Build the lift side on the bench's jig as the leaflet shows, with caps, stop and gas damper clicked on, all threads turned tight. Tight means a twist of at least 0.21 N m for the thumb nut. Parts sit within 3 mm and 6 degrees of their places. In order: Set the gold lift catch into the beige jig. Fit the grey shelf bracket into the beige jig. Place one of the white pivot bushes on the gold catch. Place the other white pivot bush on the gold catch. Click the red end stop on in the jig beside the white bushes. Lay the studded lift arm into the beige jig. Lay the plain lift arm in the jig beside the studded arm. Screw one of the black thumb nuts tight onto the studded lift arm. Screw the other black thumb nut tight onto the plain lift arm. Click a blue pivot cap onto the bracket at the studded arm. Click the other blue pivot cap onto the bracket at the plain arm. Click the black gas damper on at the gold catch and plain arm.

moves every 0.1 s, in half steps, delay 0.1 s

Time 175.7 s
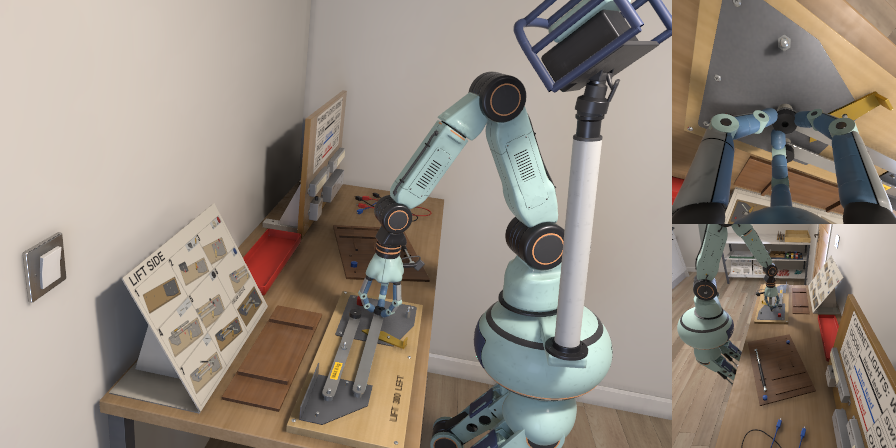C522 R544684565500600500486500401021t500483645i515513645m482504645e594551576

R506498499500402500500t499519490i478478483m528497485
R508498500500402500500i475480482m526494485
R510498502500412498500t500513494i482487490m516494491
R510498502500450498500t500503498i495497498m504499498
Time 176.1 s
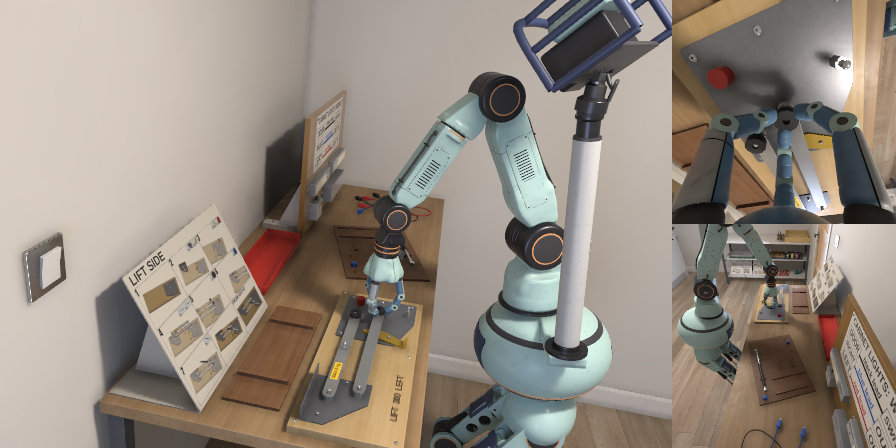C522 R543684564499600500557500418021t500483645i520509646m486509645e594551576

R507500504500484500500t500499500i501501500m499501500
R507500504t500497500i504501500m498503500
Rt500494500i507502500m495506500
Rt500491500i506504500m494507500
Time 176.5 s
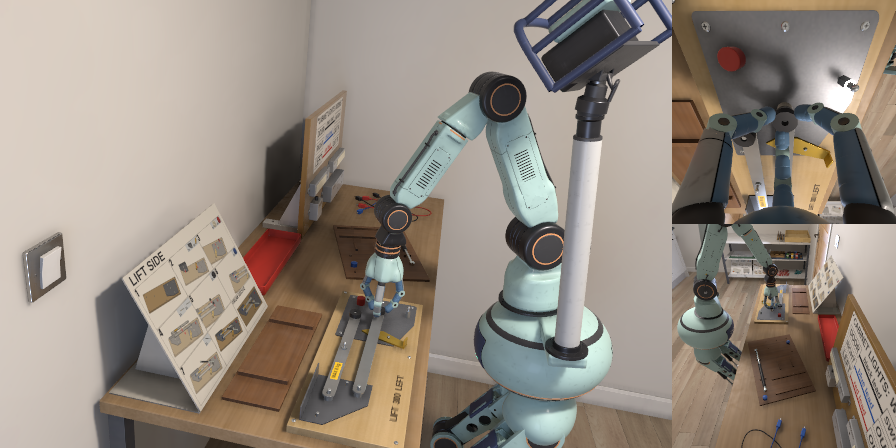C522 R544684564499600500574500433026t500480646i521510646m482508646e594551576

Rt500492500i503503500m493507500
Rt500496501m496503501
hold
Rm500499501
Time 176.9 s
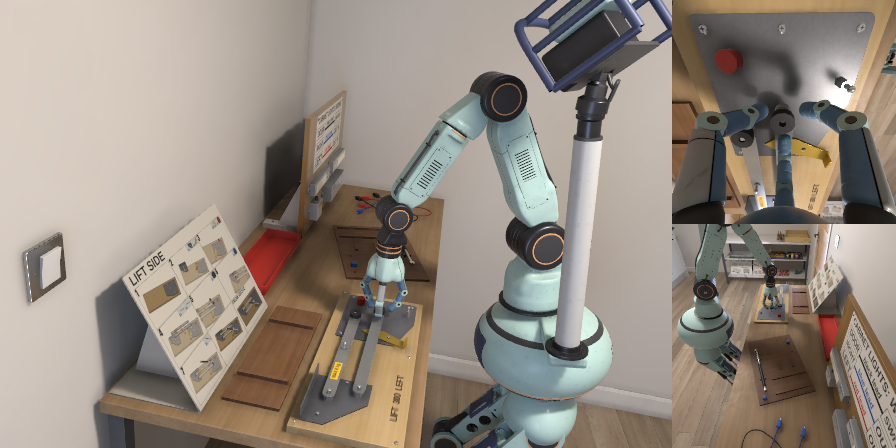C522 R544684565500600500574500432043t500471646i526514646m475515646e594551576

Ri499501500
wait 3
R500504500
R500506500
hold
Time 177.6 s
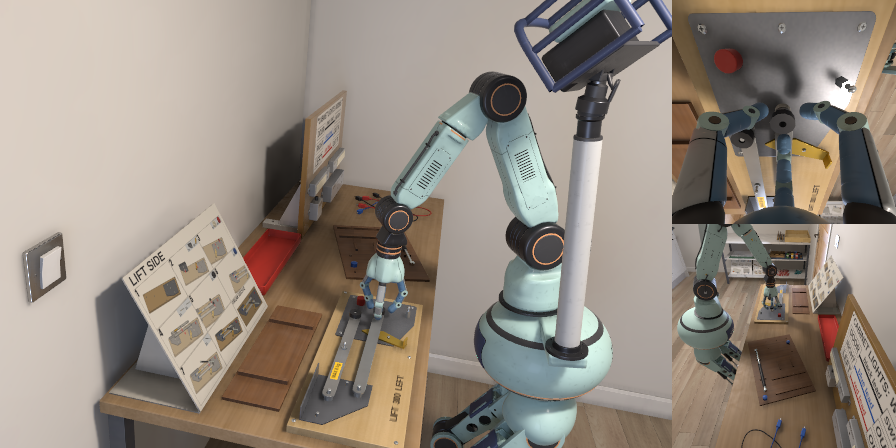C522 R544684564500600500574500432042t500471647i525515646m475514647e594551576

R500502500
hold
R500502502
hold
R501502504
hold
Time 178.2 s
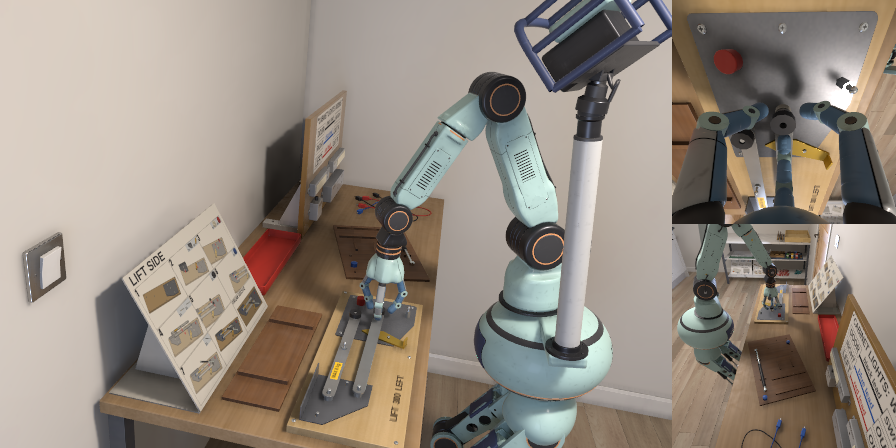C522 R544684565499600499574500432042t500471647i525515646m475515647e593551576

hold
R500504502
hold
Rm501499500
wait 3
R502502502
hold
hold
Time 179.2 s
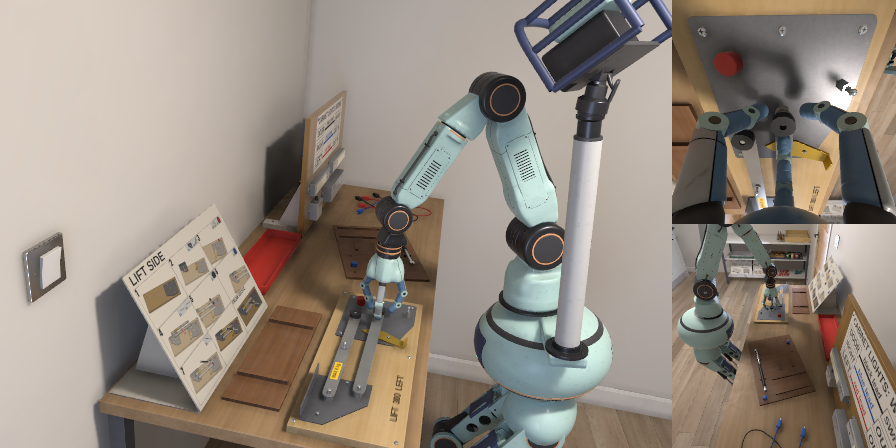C522 R544684565499600499573500432042t500471647i525515646m475515647e593551576

R502502502
R501504504
hold
R499502504
hold
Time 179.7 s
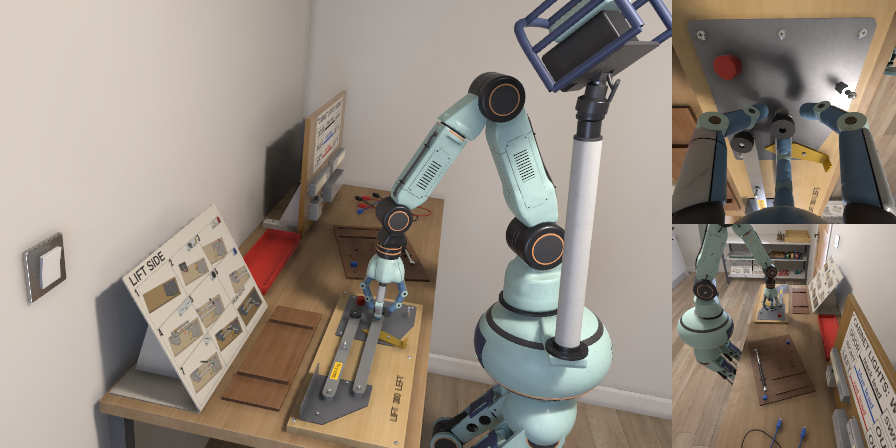C522 R544685566500600500574500432042t500471647i525515646m475514647e593551576

R500500500
R500502500
hold
hold
R499494494500488500500
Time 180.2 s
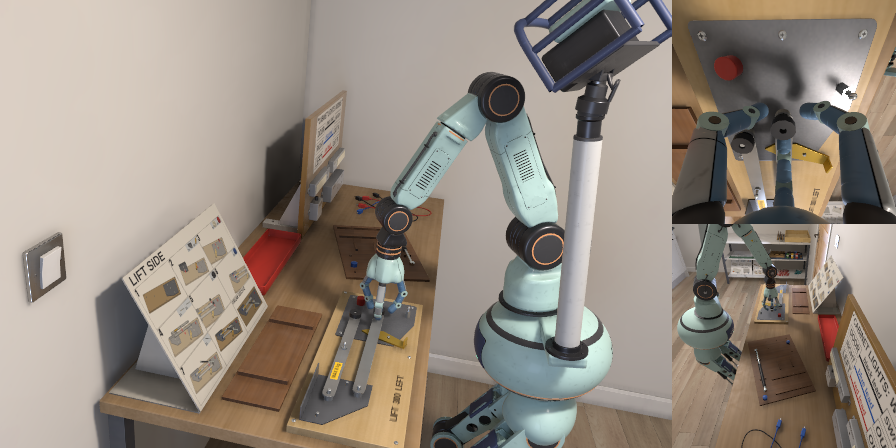C522 R544685566500600500574500432042t500471647i525515646m475514647e593551576

R498490489500474500500t500501499m501499499
R500494492500454500500t500505499i495497499m506496498
R498498498500436500500t500510497i489493496m512493495
R500500500500426500500t500502499i497498499m504498499
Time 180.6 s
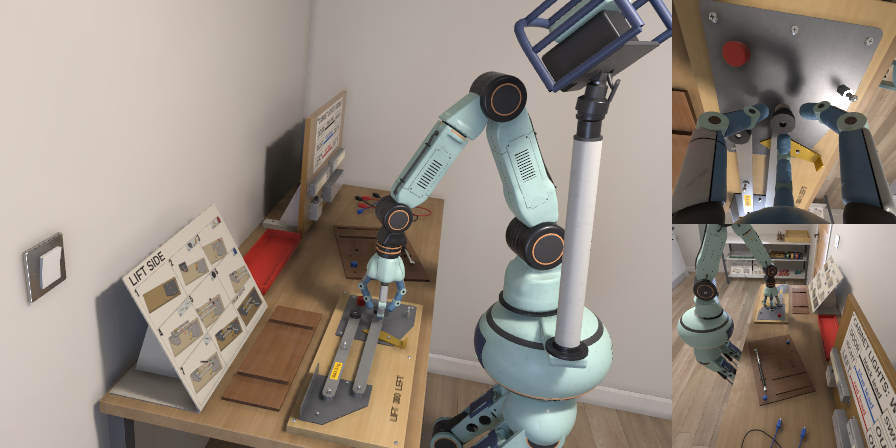C522 R544684565500600500585500448039t500472646i524514646m477513646e594551576

R500500500500430500500t500497501i503502501m496503502
R500500500500458500500t500494502i506504503m494505503
R500500500500486500500i504502502
R500500500500498500500t500499501m498501501
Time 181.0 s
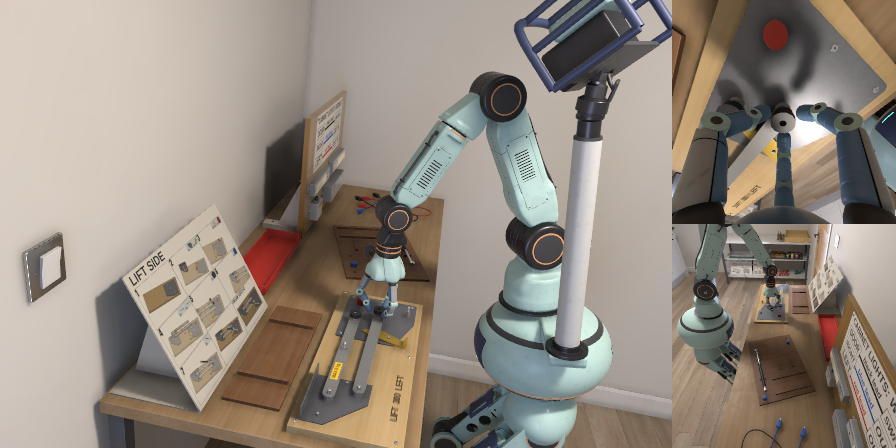C522 R544684564500600500600500491036t500473646i522513646m478513646e594551576

Rt500505500i496497500m505497500
hold
Rt500506500i495497500m505497500
Rt500505500i495498500m505497500
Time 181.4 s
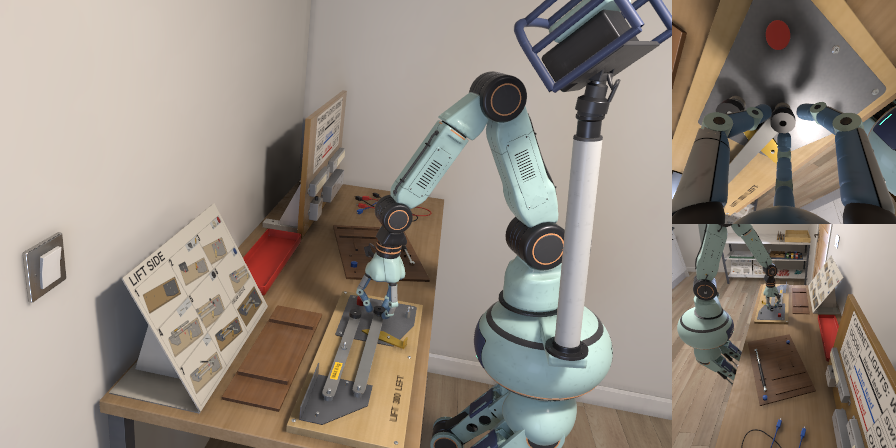C522 R544684564500600500600500492032t500476647i521512647m479512647e594551576

Rt500502499i497499499m503498499
Rt500508496i489494495m512493494
Rt500515492i482490489m519489488
Rt500518491i480488487m522487486
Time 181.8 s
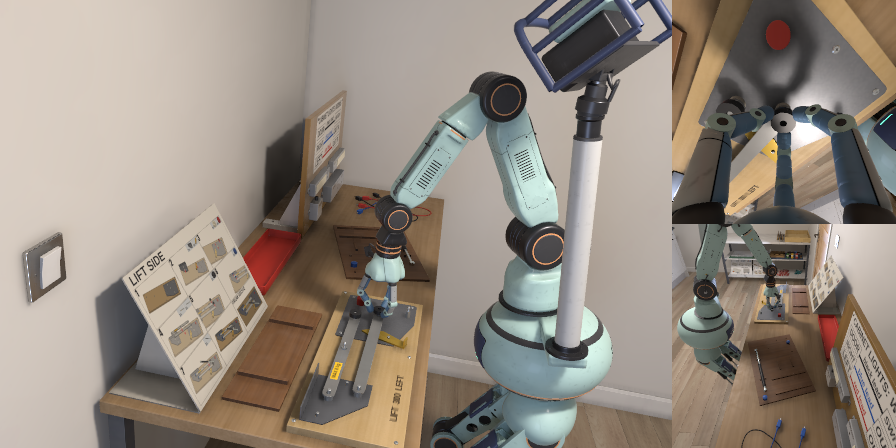C522 R544684564500600500600500492024t500479646i517510646m483510646e594551576

Rt500514494i485491491m517490490
Rt500513494
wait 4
R502496502
hold
Rt500515493i484491491m519490489
Rt500517492i482489489m521488487
Rt500519491i479488487m523487485
R502498500500508500500t500520490i478487486m524486484
R502498500500546500500
